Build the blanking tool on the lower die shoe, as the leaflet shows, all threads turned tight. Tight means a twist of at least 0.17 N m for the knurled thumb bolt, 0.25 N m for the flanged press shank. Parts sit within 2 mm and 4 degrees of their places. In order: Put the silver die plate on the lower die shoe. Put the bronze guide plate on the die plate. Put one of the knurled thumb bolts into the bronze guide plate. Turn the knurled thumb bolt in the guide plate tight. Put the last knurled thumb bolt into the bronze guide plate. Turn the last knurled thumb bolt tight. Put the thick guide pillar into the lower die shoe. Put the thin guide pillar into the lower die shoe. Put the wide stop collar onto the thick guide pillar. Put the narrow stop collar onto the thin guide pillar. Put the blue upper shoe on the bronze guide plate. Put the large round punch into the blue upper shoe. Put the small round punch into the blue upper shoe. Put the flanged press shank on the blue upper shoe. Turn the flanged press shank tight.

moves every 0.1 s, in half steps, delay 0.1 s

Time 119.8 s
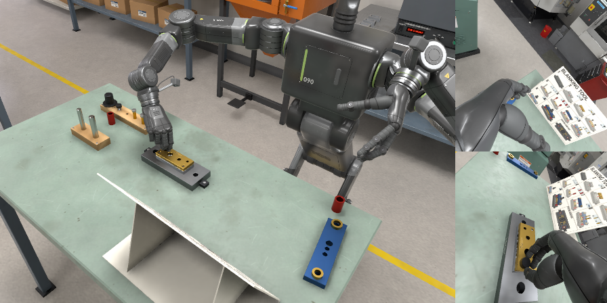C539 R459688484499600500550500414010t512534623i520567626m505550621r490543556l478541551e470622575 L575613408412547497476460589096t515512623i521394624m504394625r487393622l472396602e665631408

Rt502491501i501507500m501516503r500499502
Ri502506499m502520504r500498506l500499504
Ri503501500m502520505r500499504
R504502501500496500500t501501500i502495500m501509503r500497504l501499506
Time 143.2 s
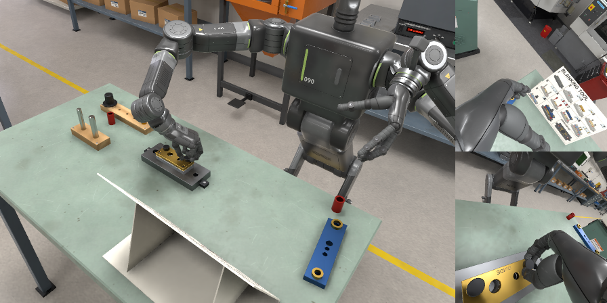C539 R479688470500600501599500511014t516532624i523560625m507562625r490543556l478542551e468619538 L575613408412547497476460589096t515512623i521394624m504394625r487393622l472396602e665631408

R500498500498610500500t500518493e496482600
R500496500498602500500
R498498500500594502500
R498498500500584502500e508466547
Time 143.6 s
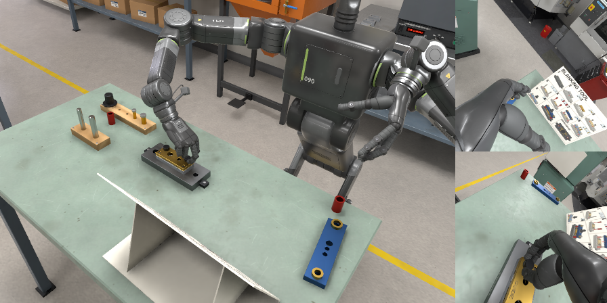C539 R479688470500600500571500430014t516532624i523560625m507561625r490542556l478542551e467616557 L575613408412547497476460589096t515512623i521394624m504394625r487393622l472396602e665631408

R498496500498568500500
R498496500498558500500
R498498502500554500500
R498498502502554500500e502490511
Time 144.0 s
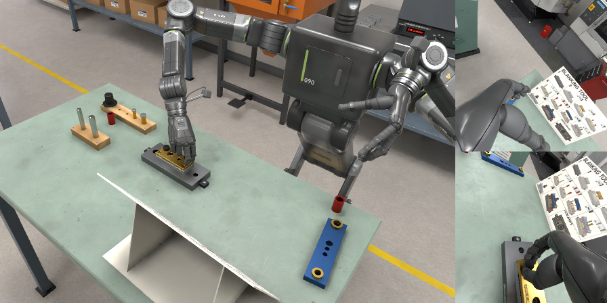C539 R479688470500600500531500405014t516532624i523560625m507561625r490542556l478542551e468610564 L575613408412547497476460589096t515512623i521394624m504394625r487393622l472396602e665631408

R498498502502556500500e499514514
R498498502500558502500
R498498502500558502500
R498498502502566500500t499518494
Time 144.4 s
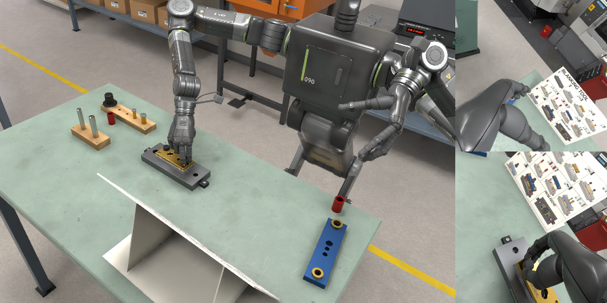C539 R479688470501600500491500400014t516532624i523560625m507561625r490543556l478542551e468610566 L575613408412547497476460589096t515512623i521394624m504394625r487393622l472396602e665631408

R498496502500580500500
R498496502500592500500
R496498501500602500500e494504417
R497498503502608500500
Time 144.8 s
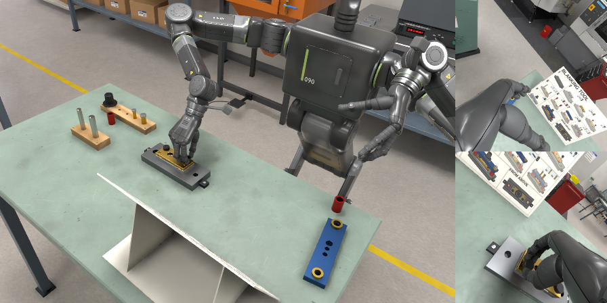C539 R479688470501600500436500423014t515532624i523560625m507561625r490543556l478542551e467614559 L575613408412547497476460588096t515512623i521394624m504394625r487393622l472396602e665631408

R497496503502612502500e506506391
R497496503502612500500
R499496504502614500500e518514402
R499496506502602500500
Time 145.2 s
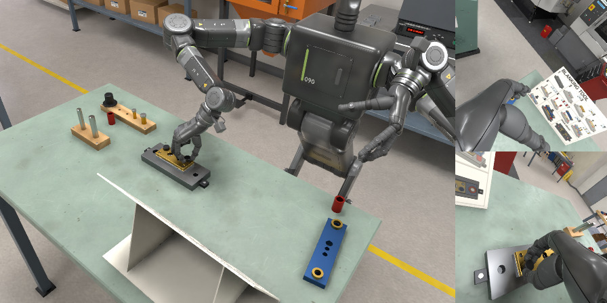C539 R479688470500600499402500482014t515531624i523559625m507561625r490543556l478542551e468616538 L575613408412547497476460588096t515512623i521394624m504394625r487393622l472396602e665631408

R501496506502562500500
hold
R501496506500502500500
hold
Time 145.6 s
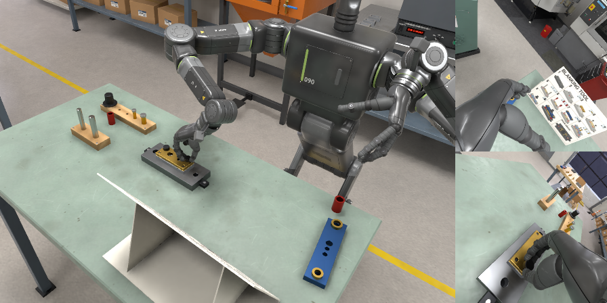C539 R479688470500600500408500540014t514531624i523559625m507561625r490543556l478542551e470618528 L575613407412547497476460588096t515512623i521394624m504394625r487393622l472396602e665631408

Rt501514496i499495498m499492497
R501494504500492500500t500504499i500498499m500498499
R501492504500480500500t500499500i500501500m500501500
R501492504500460500500t499499500i500501500m500501500
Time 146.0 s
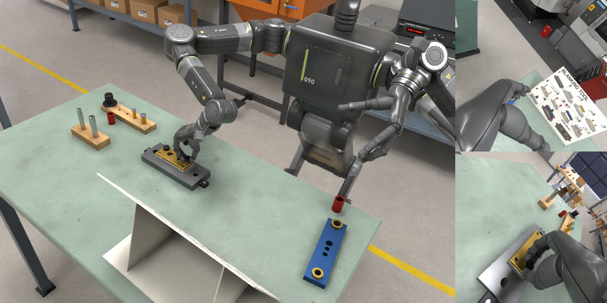C539 R479688470500600500408500539015t515531624i523560625m506561625r490543556l478542551e470618528 L575613408412547497476460588096t515512623i521394624m504394625r487393622l472396602e665631408

R501494504500438500500t499498500i499501500m500502500e488478544
R500496502500416500500t499498500i500502500m500503500
R500498502500400500500t500497500i500502500
R502500502500394500500m500502500e488490600
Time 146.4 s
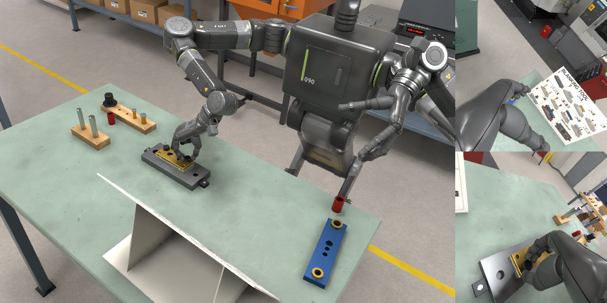C539 R479687470500600500400500498020t514528625i523562625m507564625r490543556l478542551e468615536 L575613408412547497476460589096t515512623i521394624m504394625r487393622l472396602e665631408

R501498504498392500500t500500499i500503500r500499502l500499501
R502498502498392500500t501501500m500501500r500497503l501497503e503494603
R502498502498396500500r500498506l500499504
R500498500498408500500i501501500r500499504l500499503e507484559 Le498500500
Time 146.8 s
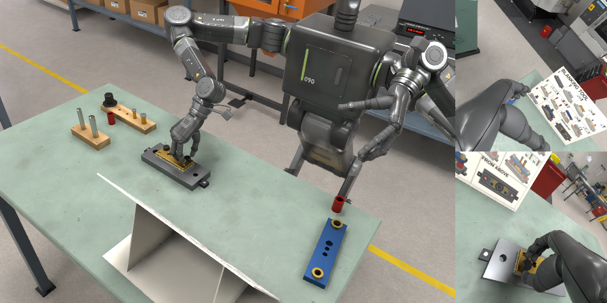C539 R479687470500600501430500429024t514527624i523565625m507566625r490541558l478541552e467613557 L575613408412547497476460589096t515512623i521394624m504394625r487393622l472396602e665631408

R500498500498420500500r500500503l500501504
R500498500500428500500r500500502l501499504
R500498500500436498500r500500502l501499504
R498498500498442498500r500500502
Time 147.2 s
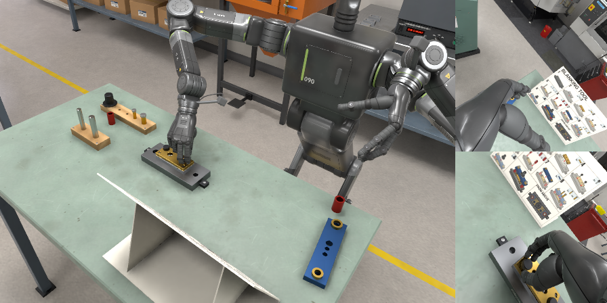C539 R479688470499600501484501401024t515527624i524566625m507566625r490540563l478540557e468610566 L575613408412547497476460589096t515512623i521394624m504394625r487393622l472396602e665631408

R498498500498444500500r500500502e498512498
R500498500498444502500r500500502
R502498502500438500500
R502498500500432500500
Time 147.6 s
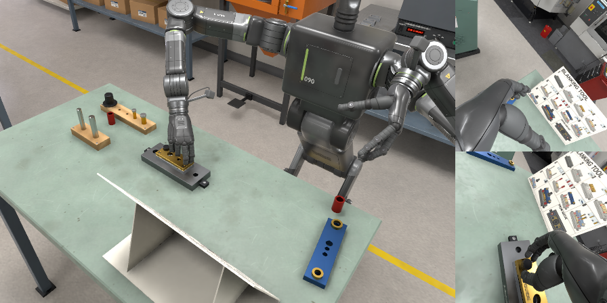C539 R479687470500600500520500402024t515527624i524566625m507566625r490540565l479539559e468611565 L575613408412547497476460589096t515512623i521394624m504394625r487393622l472396602e665631408

R502498498500426500500
R502498498500414500500e494520443
R500498500500402500500
R500498500500394500500e500512408
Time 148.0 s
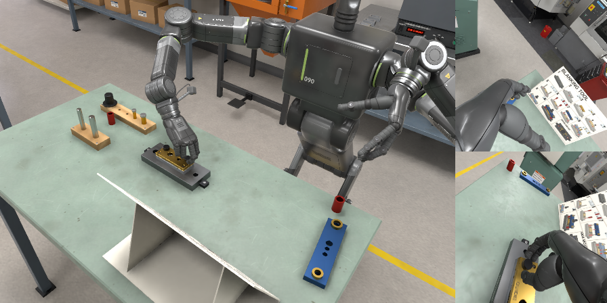C539 R479687470499600500572501430024t515527624i524566625m507566625r490540566l479539559e467616558 L575613408412547497476460589096t515512623i521394624m504394625r487393622l472396602e665631408

R502498500500392500500
R502498500500392500500
R502500502502392500500e519504400
R502500502502392502500
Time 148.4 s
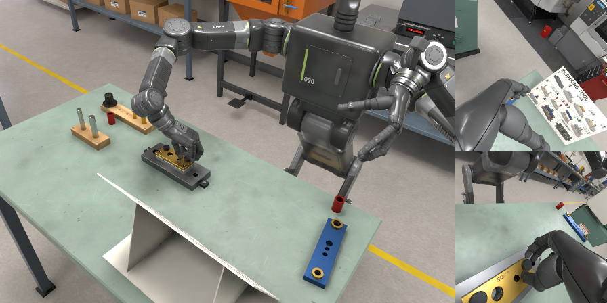C539 R479687470500600499600500501024t515527624i524566625m507566625r490540566l479539559e468619539 L575613408412547497476460588096t515512623i521394624m504394625r487393622l472396602e665631408

R500498500502392502500e526492420
R500500502502394502500
R500500502502404502500e522486450
R500500502501440504500
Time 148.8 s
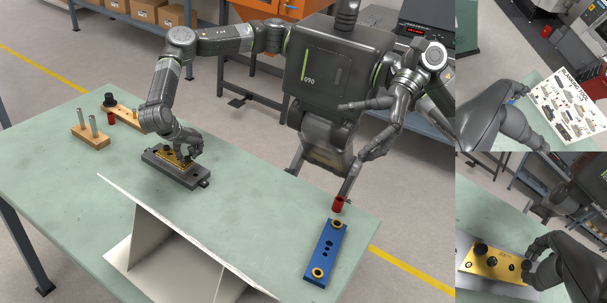C539 R479687470501600499570500571024t515527624i524566625m507566625r490540566l479539559e472619522 L575613408412547497476460588096t515512623i521394624m504394625r487393622l472396602e665631408

hold
R497498503500496502500
hold
hold
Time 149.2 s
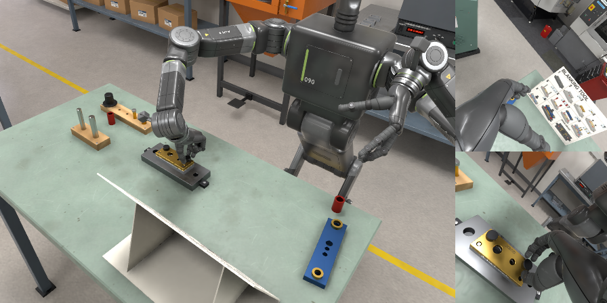C539 R479688470500600500549500587024t515527624i524566625m507566625r490540566l479539559e474617518 L575613408412547497476460588096t515512623i521394624m504394625r487393622l472396602e665631408

Rt500504500i500496500m500496500
R499500504500502500500t500506500i500495500m500495500
R499500504500504500500i500495500m500495500
R500498502500508500500t500501500i500495500m500494500
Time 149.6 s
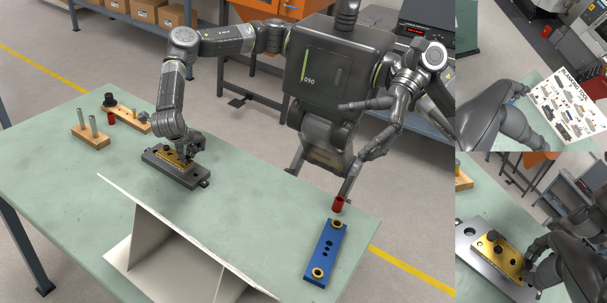C539 R479688470500600500549500587019t515530625i524563626m507563625r490540566l479539559e474617518 L575613408412547497476460588096t515512623i521394624m504394625r487393622l472396602e665631408

R502498502500514500500m500500499
R500498502500526500500t501509498i499496499m499496498r500500499
R500500502500560500500t502518494i498494497m499493496r500500497l500500498
R500500502500592500500t503523492i498492496m499490496l501500497e481508549
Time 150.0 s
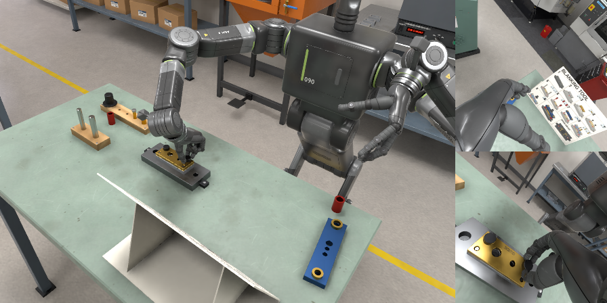C539 R479688470500600500556500583017t514529625i524560626m507562626r490540566l479539559e473618520 L575613408412547497476460589096t515512623i521394624m504394625r487393622l472396602e665631408

R499498504498608500500i498491496r500500497
R501498504498612500500t503520493i498490496m500490496r500500497l501501497e474502586
R502498502498612500500i498489497r500500497
R502498502500612500500r500500497l500500498e484490599
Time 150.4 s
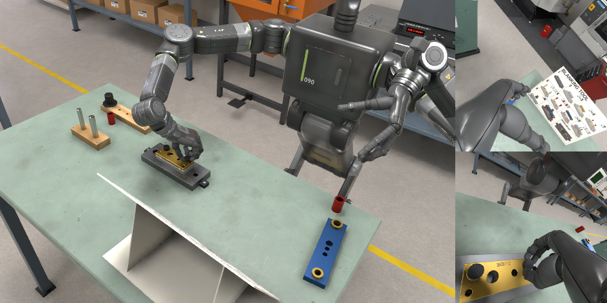C539 R479688470500600500598500521014t514533624i524561625m506562625r490540562l479539556e469619533 L575613408412547497476460589096t515512623i521394624m504394625r487393622l472396602e665631408

R502498502500612500500r500500497l500500498
R500498502498610500500
R500498502498604502500r500501498l500501498e501484586
R500498502498598502500e505470569 Le500500500
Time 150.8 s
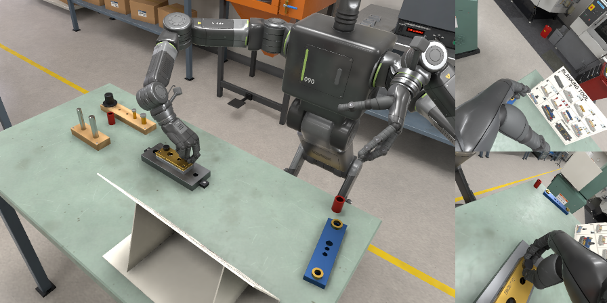C539 R479688470500600501588501452014t514533624i524561626m506561625r491540559l479540554e466618554 L575613408412547497476460589096t515512623i521394624m504394625r487393622l472396602e665631408

R500498502498584502500
R500498502498570500500i498489496r499501499l500501499e506468526
R500498502500558500500
R500498502500554502500e504482511
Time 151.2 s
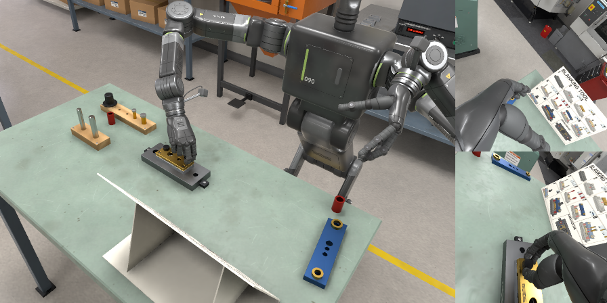C539 R479688470500600500539500408014t514533624i524561626m506562625r491541557l479540552e468612564 L575613408412547497476460589096t515512623i521394624m504394625r487393622l472396602e665631408

R500498502500556502500r500502499l500501499
R500498502500558500500
R500498502500558500500
R500498502500558500500
